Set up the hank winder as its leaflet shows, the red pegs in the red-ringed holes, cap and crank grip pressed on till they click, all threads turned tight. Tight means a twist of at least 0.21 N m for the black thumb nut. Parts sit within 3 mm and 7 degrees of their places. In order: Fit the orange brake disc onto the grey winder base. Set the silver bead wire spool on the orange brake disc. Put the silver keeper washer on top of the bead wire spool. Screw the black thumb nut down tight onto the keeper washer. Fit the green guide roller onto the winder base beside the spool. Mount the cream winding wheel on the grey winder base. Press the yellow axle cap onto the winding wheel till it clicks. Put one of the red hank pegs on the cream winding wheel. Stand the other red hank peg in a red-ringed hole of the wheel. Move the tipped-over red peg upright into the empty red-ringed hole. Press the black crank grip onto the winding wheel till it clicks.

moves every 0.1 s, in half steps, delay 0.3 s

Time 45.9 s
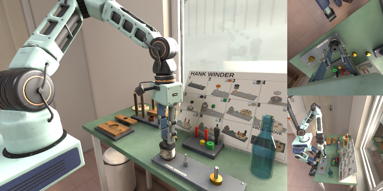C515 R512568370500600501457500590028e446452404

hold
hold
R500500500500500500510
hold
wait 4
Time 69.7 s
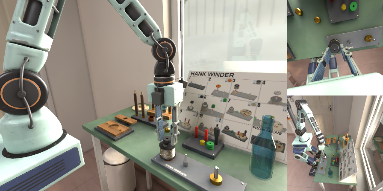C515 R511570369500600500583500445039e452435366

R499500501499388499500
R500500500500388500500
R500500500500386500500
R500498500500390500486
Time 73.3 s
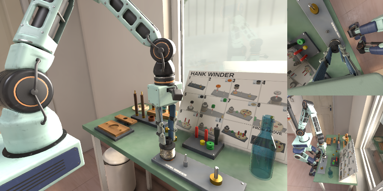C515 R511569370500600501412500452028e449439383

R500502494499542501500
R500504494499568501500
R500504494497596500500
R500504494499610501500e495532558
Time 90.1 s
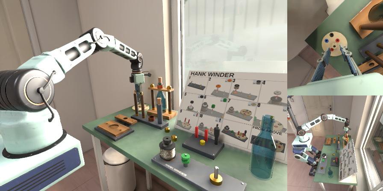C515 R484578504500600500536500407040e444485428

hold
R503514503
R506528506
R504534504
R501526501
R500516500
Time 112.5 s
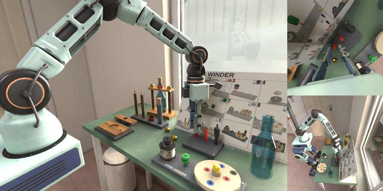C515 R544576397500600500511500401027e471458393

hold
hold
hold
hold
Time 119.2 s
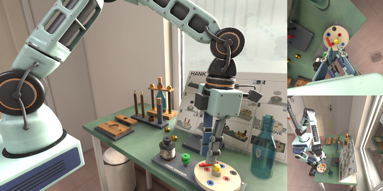C515 R536568343488599498510499400021e476450371

R525498568501506496500
R530500585502510493500
R534502595502512493500
R536504597502512493500
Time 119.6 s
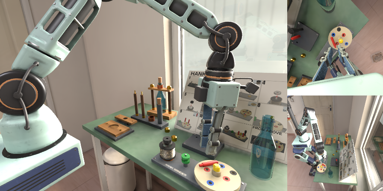C515 R538565350490599498509499400026e474449372

R536504597502512493500
R534504595500512492500
R530504585502510493500
R525504571502506493500e500522534
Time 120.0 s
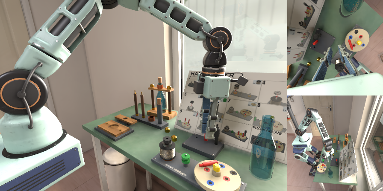C515 R546566371495600499500499400026e473452380

R516510545501504496500
R508514523
R504514507
R501510501
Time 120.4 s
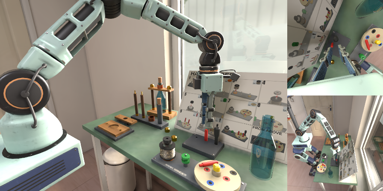C515 R552566388500600499493499400026e474457388

hold
hold
hold
hold
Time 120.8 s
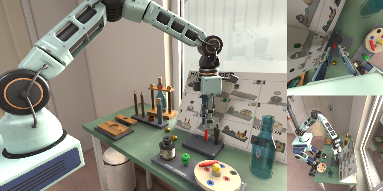C515 R553569389500600500493500400026e475459390

hold
R499514501
R497530503
R499534501
R500524500
R500516500
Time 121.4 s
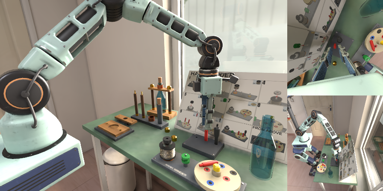C515 R553570390500600500493500400026e475460390

R500510500
hold
hold
R500500500500500500482
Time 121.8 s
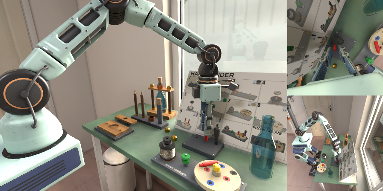C515 R552576390500600500493500400026e477462391

hold
hold
hold
hold
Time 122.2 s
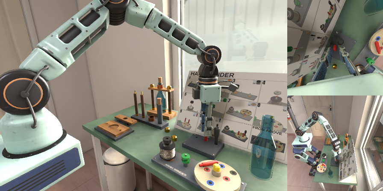C515 R552576390500600500493500400025e477462391

hold
R500500500500500500497
R500500500500500500497
R500500500500500500497
R500500500500500500504
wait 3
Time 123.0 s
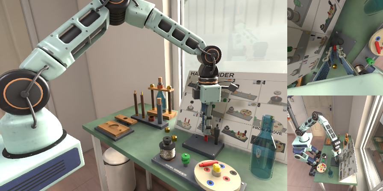C515 R552576390500600500493500400011e477462391

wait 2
R500484500
R500470494
R496468473500496500500
R494476448500492500500
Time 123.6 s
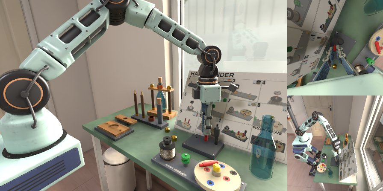C515 R552576390500600500493500400011e477462391

R490480421500488500500
R486480402500482500500
R486480394500478500500
R486480394499478501500
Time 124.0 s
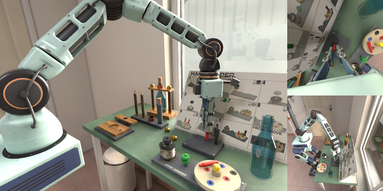C515 R552570384500600500496500400011e475458387

R484482392499476501500e501478455
R484482395499478501500
R487482404499482499500
R488486414499484499500
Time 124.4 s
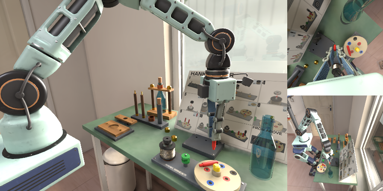C515 R548566362500600500511500401011e474451376

R492494441499490501500
R495502466499496501500
R499508487
R500508497
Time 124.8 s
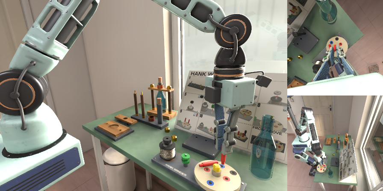C515 R545563341501600501525501403011e474447366

R500508500
R500508500
hold
hold
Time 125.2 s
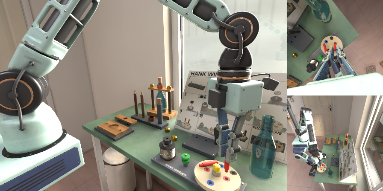C515 R545564336500600500527500404011e475448364

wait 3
R500502500
R500506500
R500510500
R500512500
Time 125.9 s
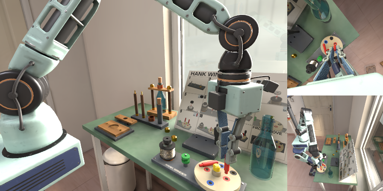C515 R545565336500600500527500404011e476448364

R500512500
R500510500
R501510499
R500510500
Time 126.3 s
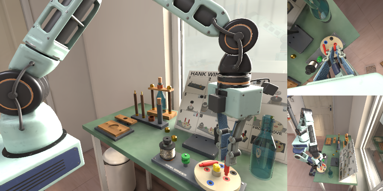C515 R545566336500600500527500404011e477449364

R500508500
R500508500
R500510500
R500510500
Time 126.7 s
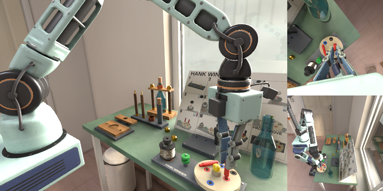C515 R545569336500600500527500404011e478450364

R500508500
R500508500
R500508500
hold
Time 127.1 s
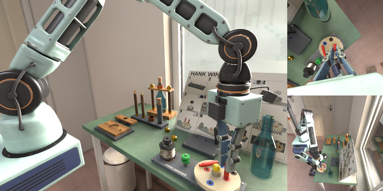C515 R545571336500600500527500404011e479451364

hold
R500500500
hold
hold
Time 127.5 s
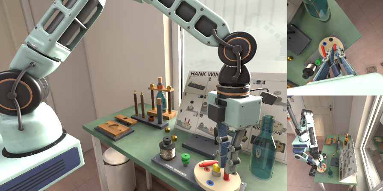C515 R545572336500600500527500404011e479451364

hold
R500500500500500500510
hold
hold
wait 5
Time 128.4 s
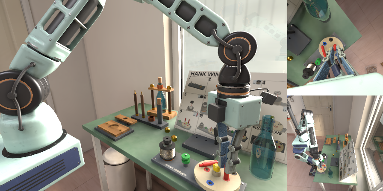C515 R545571336500600500527500404011e479451364

hold
hold
R500484500
R500468506
R500464528500504500500
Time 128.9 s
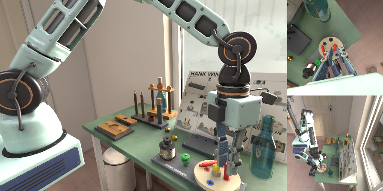C515 R545572336500600500527500404021e479451364

R499474551500508500500
R498500561500512500500
R495524558500514500500
R497540537500510500500
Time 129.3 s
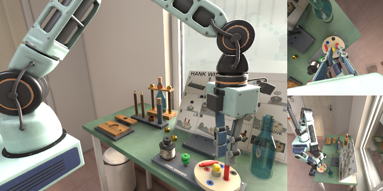C515 R545566340500600500525500403021e476449365

R500540514500506500500
R500528503
R501514501
hold
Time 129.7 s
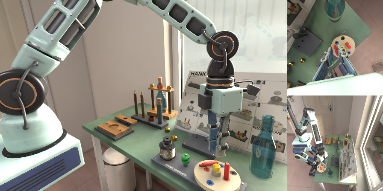C515 R544571350500600500517500401021e475450371

hold
hold
hold
hold
R501512499
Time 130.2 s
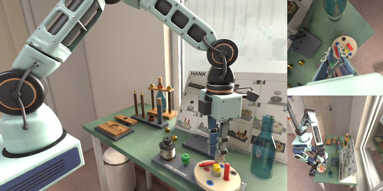C515 R544574350500600500516500401021e477451371

R501522499
R501524499
R500518500
R500512500
R500506500
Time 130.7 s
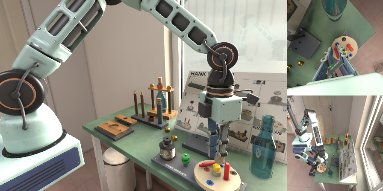C515 R545576350500600500516500401021e478453371

R500502500
hold
R501500501500500500487
hold
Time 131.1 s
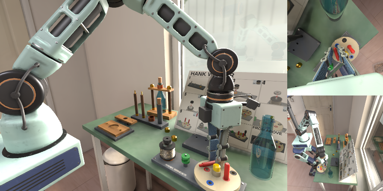C515 R545579350500600500516500401021e480454371

R500500500
hold
hold
R500500500500500500497
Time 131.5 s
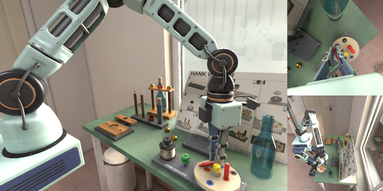C515 R545579350500600500516500401011e480454371

R500500500500500500497
R500500500500500500497
R500500500500500500497
R500500500500500500497
R500500500500500500497
R500500500500500500497
R500500500500500500497
R500500500500500500497
R500500500500500500497
R500500500500500500497
R500498500500500500497
R500482500500500500497
R499466504500500500497
R493462524500502500497
R487468547500504500497
R479484573499508501497
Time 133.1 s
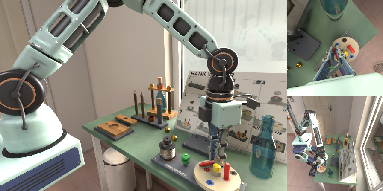C515 R545578350500600500516500401011e479453371

R473494590500512503504
R468500599501514501500e467496549
R463500597501516499500
R455500591500516500500
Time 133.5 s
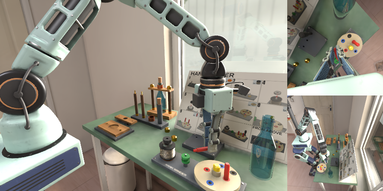C515 R542571360500600500513500401011e473449375

R444500583501516501500
R431500573501516501500
R419500563501516501500
R412500547500516500500
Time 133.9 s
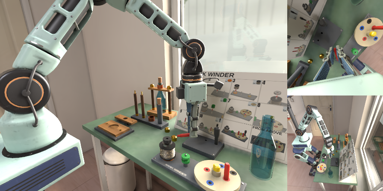C515 R534571380500600499501499400011e464448385

R406502536500516500500
R405510531501514501500
R408522529500514503500
R423544522500512503500
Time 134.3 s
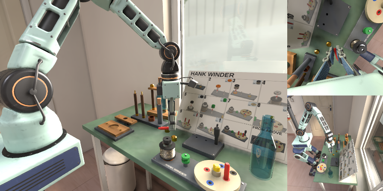C515 R517571394501600500489500401011e451443389

R445558515499510501500
R469558508
R487546504500504500500e518522524
R499526499e514514514
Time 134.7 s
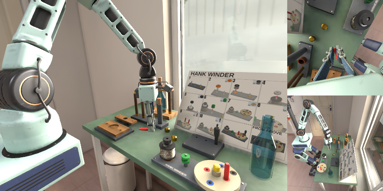C515 R498576400501600500479500402011e442440389

R500512500e508506506
Re504502501
hold
hold
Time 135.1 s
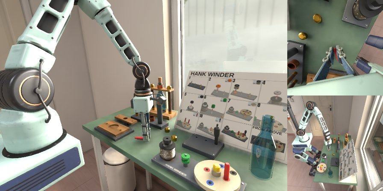C515 R494586401500600499475499403011e445444395

R500500500
R500504500
R500506500
R500506500
R500506500
R500506500
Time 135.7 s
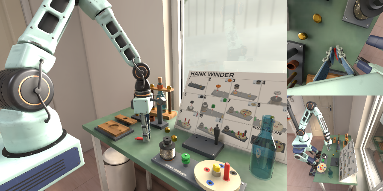C515 R494587401500600499475499403011e445444395

R500500500
hold
hold
hold
